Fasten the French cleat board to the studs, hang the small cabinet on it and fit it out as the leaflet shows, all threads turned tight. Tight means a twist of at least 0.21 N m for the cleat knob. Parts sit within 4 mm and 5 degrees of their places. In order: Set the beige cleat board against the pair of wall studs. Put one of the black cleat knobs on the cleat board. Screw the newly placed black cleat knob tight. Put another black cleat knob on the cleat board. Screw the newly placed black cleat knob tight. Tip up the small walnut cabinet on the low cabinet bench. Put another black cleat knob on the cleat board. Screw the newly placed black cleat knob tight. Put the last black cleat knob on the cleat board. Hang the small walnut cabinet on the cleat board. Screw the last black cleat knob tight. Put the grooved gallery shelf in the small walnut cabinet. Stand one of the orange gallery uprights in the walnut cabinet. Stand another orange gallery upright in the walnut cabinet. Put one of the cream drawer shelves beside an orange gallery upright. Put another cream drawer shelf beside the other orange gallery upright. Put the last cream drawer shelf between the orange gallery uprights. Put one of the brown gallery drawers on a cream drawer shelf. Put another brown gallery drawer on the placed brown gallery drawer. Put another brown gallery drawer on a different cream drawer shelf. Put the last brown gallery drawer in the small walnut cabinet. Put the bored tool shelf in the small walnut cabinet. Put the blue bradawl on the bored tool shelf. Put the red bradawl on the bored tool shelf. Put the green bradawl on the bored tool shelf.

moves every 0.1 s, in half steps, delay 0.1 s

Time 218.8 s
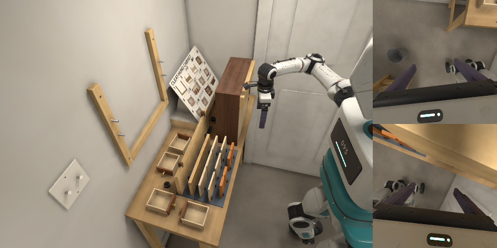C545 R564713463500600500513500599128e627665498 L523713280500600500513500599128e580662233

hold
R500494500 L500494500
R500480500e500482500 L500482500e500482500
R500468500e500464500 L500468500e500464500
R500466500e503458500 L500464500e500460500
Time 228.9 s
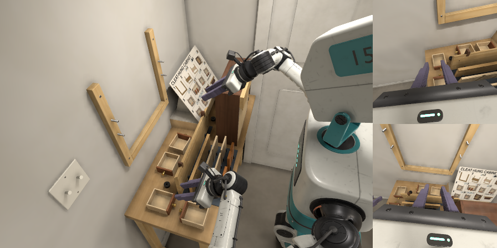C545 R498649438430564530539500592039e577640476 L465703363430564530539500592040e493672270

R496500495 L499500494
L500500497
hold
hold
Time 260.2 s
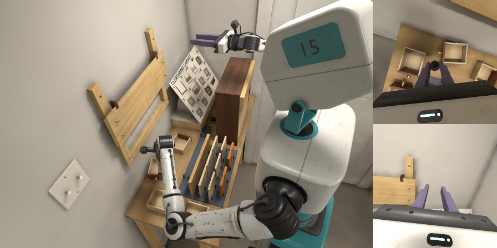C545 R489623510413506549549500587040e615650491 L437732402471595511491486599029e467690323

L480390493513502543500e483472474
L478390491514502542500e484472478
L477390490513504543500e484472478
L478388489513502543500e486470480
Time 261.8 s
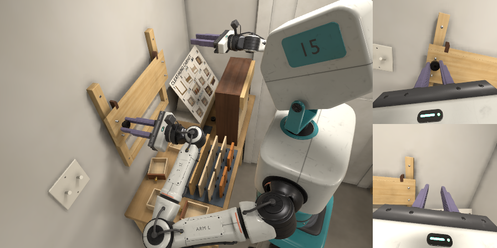C545 R489623510413506549550500587040e615650491 L422641397406502535532466588029e458667309

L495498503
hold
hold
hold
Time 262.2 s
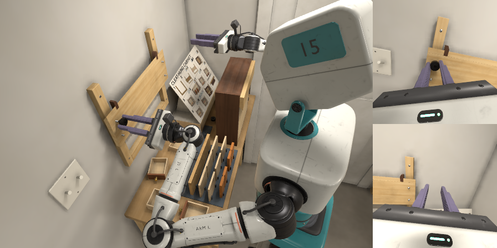C545 R489623510413506549550500587040e615650491 L420639398406500535533466588029e458666309

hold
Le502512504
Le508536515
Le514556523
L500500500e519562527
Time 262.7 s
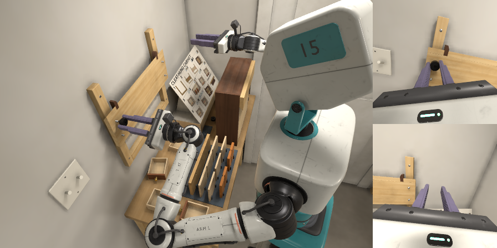C545 R489623510413506549550500587040e614650491 L420639398406500535533466588029e458670310

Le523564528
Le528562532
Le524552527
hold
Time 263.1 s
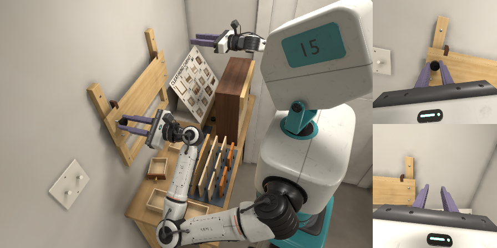C545 R489623510413506549550500587040e615650491 L420640398406500535533466588029e463683317

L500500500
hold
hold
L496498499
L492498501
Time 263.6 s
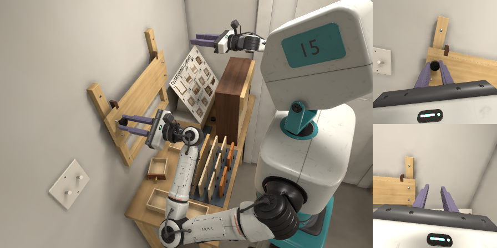C545 R489623510413506549550500587040e615650491 L420640398406500535533466588029e465686318

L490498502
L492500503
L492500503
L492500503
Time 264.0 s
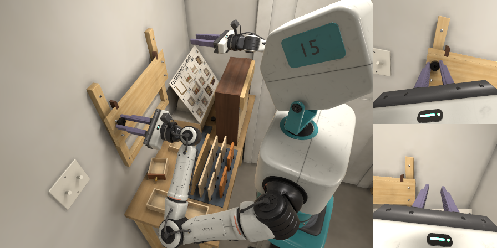C545 R489623510413506549550500587040e615650491 L418639398406500535533466588029e465686318

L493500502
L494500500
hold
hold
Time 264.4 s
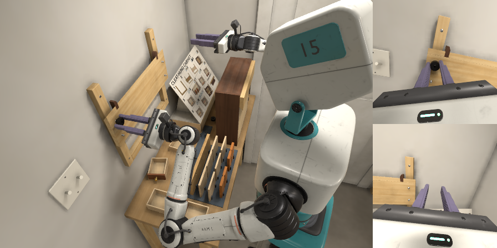C545 R489623510413506549550500587040e615650491 L417639399406500535533466588029e465686318

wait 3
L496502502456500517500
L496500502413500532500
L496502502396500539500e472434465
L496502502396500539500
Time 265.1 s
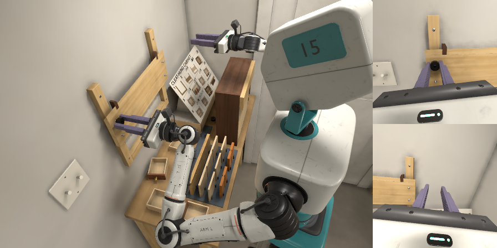C545 R489623510413506549549500587040e615650491 L417639399406500535535499594029e462681315

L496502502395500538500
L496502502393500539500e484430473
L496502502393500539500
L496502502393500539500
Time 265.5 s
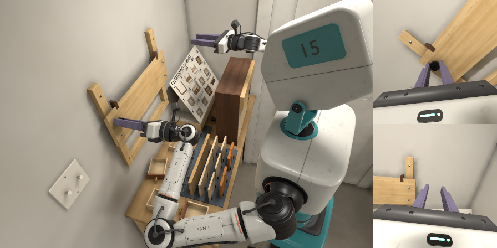C545 R489623510413506549550500587040e614650491 L417639399406500535523573564029e458667309

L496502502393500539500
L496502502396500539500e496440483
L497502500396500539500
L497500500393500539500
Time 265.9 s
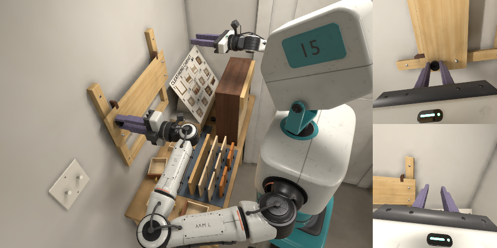C545 R489623510413506549550500587040e614651491 L417639399406500535497600492029e456654306

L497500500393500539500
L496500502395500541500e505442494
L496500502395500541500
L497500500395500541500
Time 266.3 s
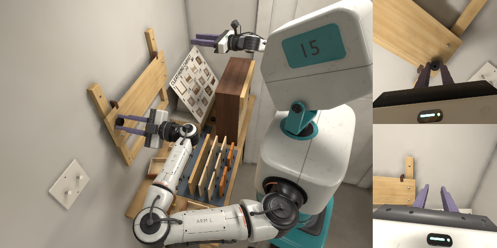C545 R489623510413506549550500587040e614650491 L417640399406500534473560425029e457642304

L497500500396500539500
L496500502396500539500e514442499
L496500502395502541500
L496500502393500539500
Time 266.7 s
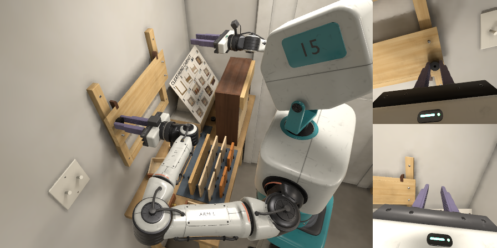C545 R489623510413506549550500587040e615650491 L417640399406500534467481408029e459630304

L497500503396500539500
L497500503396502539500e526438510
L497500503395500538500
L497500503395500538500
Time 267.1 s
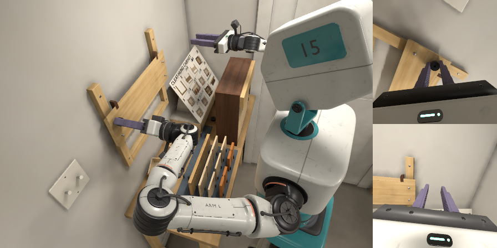C545 R489623510413506549550500587040e614650491 L417639399406499534480420443029e464618306

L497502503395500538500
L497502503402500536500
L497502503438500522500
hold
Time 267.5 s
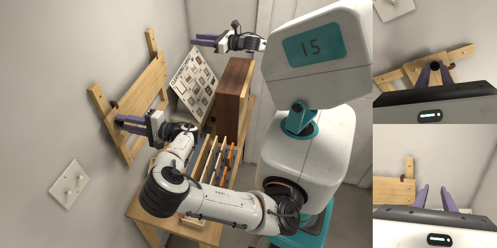C545 R489623510413505549550500587040e615650491 L417639399406499534510404526029e471605309

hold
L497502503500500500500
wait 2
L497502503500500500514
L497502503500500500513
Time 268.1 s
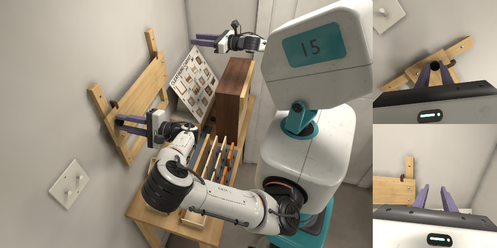C545 R489623510413506549550500587040e615650491 L417639399406500534513407535029e472603310

hold
hold
L501500499524500491500
L501500499564500476500
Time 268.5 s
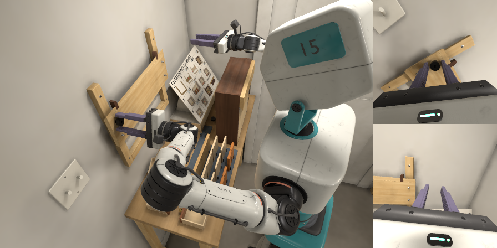C545 R489623510413506549550500587040e615650491 L416639399406500534513407534043e472603311

L500502500591500466500
L500502500601500464500
L500500500603500462500
L500498500603500462500e475554486
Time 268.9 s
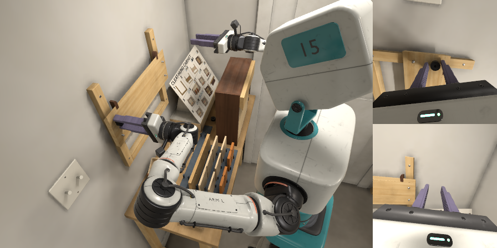C545 R489623510413506549549500587040e615650491 L417640399406500534488406467042e466614307

L500498500601500464500
L500500500601500464500
L500500500601500464500
L500500500601500464500e486550495
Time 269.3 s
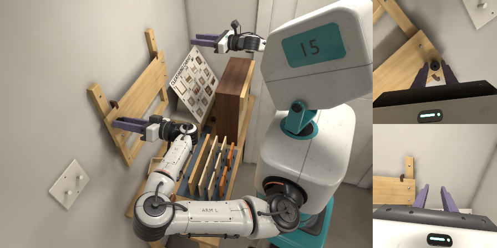C545 R489623510413506549550500587040e615650491 L417640399406501534468461413042e461626304

L500500500601500464500
L501500501601500464500
L500500500601500464500
L500500500601500464500e493548505
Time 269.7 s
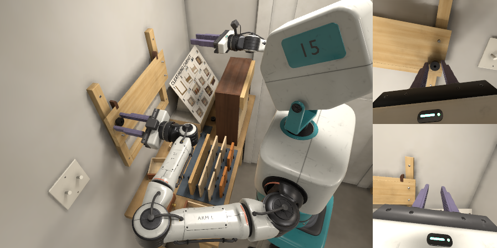C545 R489623510413506549550500587040e614650491 L417640399406500535468540414042e458637304

L500500500601500464500
L501498501601500464500
L500500500600500463500
L500500500600500463500e501552511
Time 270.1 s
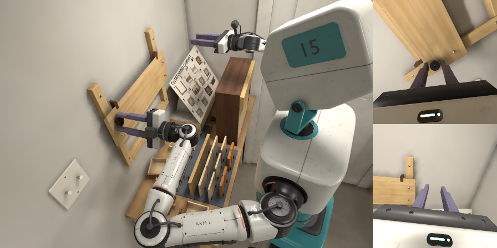C545 R489623510413506549550500587040e615650491 L417639399406500535488594469042e456649305

L500500500601500464500
L500500500601500464500
L500502500601500464500e505554512
L500500500601500464500
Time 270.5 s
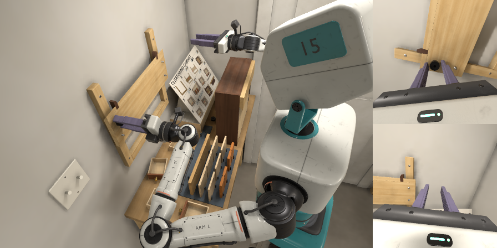C545 R489623510413506549550500587040e615650491 L417640399406500535513593534042e457661307

L500498500601500461500
L500498500601500461500
L500500500601498464500e519560527
L500502500601498464500
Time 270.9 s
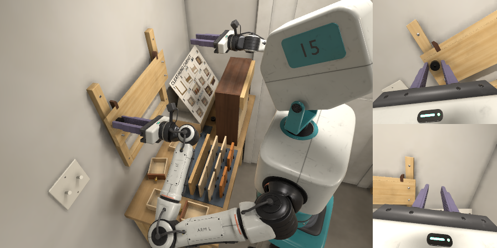C545 R489623510413506549550500587040e614650491 L417639399406500535534528590042e460674312

L500500500601500464500
L500500500601500464500e532562536
L500498500601500464500
L500500500600500463500
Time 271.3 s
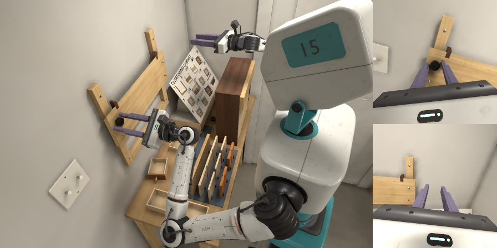C545 R489623510413506549550500587040e615650491 L417639399406500535530449581042e466688319

L500500500600500463500e548556551
L500500500601498464500
L500500500601498464500e557546556
L500500500600500465500
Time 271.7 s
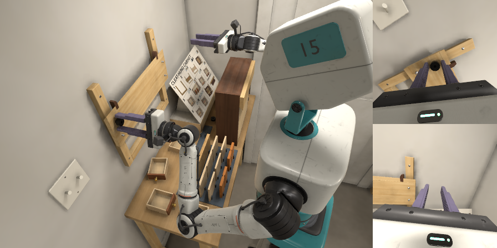C545 R489623510413506549550500587040e615650491 L417640399406500535507402521042e476700331

L501498499600500465500e566534561
L501500499601498464500
L500500500579498471493e554514550
L500500500536500486500
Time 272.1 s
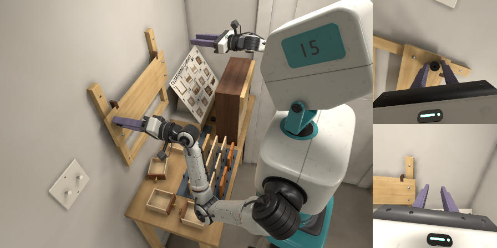C545 R489623510413506549550500587040e614650491 L417639399406500535484412456042e491708345

hold
hold
L501500501500500500500
L501500501500500500493
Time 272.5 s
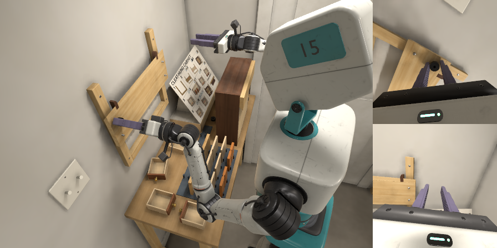C545 R489623510413506549550500587040e614650491 L417639399406500535479421442035e494708347

hold
L500500500500500500493
hold
L500500500500500500493
L500498500478500510500
L500498500436500524500
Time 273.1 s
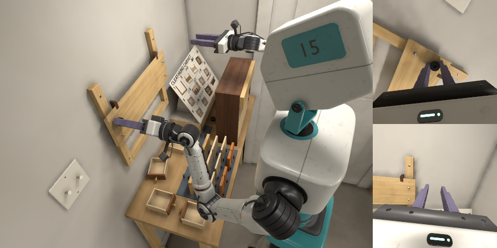C545 R489623510413506549550500587040e615650491 L417640399406500535479420444031e494708347

L500498500409500534500e433478440
L499498501400500537500
L499500501399500539500e434462433
L499500501399500539500
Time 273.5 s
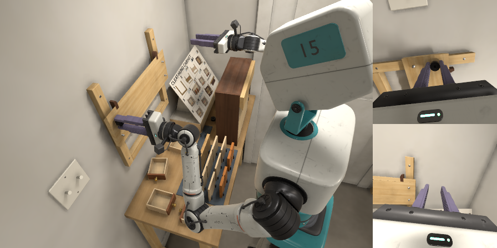C545 R489623510413506549549500587040e614651491 L417639399406500534503400507031e482704337

L500500503399500539500e443450441
L500502503400500537500
L500502503399500536500e454442449
L499502501399500536500
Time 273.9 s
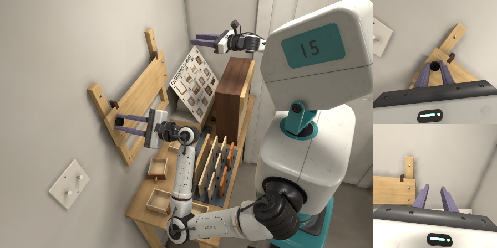C545 R489623510413506549549500587040e614651491 L417639399406499534527437573031e469693324

L500502500399500536500e465438455
L500504500399500536500
L500504500399500536500
L500504500399500536500e478436470
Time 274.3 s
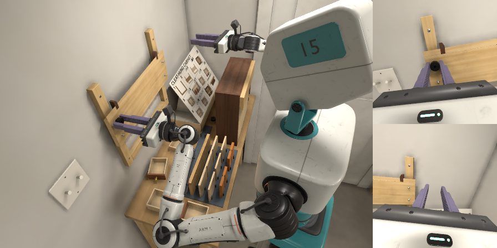C545 R489623510413506549550500587040e615650491 L417639399406499534534513593031e462680315

L500504500399500536500
L499504499399500536500
L499502499399500536500e489438477
L499502499399500536500
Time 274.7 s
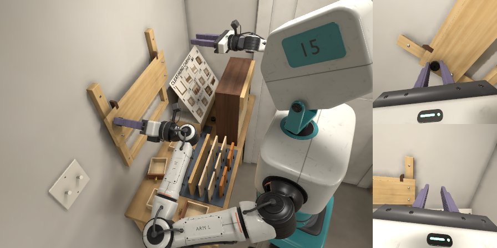C545 R489623510413506549550501587040e615650491 L417639399406500535520581555031e458666309

L499502499397500538500
L499502499399500539500
Re500500500 L500500497400498537500e499442489
L500500497400498537500
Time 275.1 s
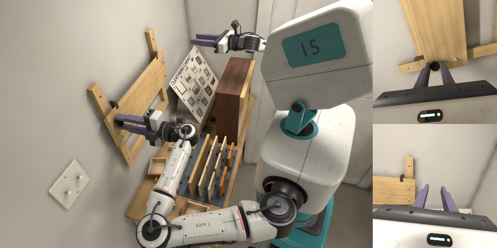C545 R489623510413506549550501587040e615650491 L417639399406500535493598482031e456654306

L500500497399500539500
L499500499399500539500
L499498499400500537500e508442499
L499498499400500537500
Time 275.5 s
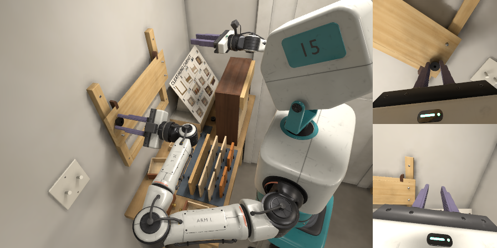C545 R489623510413506549550501587040e614650491 L416640399406500535471553421031e457643304

L499498499399500539500
L500498500399500539500
L500498500399500539500e516444506
L500498500400500537500
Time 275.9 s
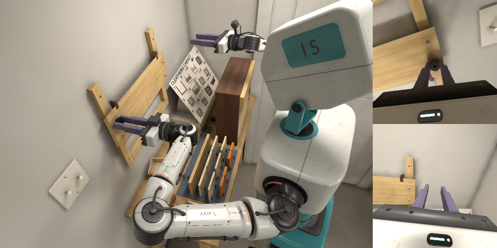C545 R489623510413506549550500587040e614650491 L416640399406500534467475409031e459631304

L500498500400500537500
L501498501399500539500
L500500503399500539500e526438515
L500500503397500538500
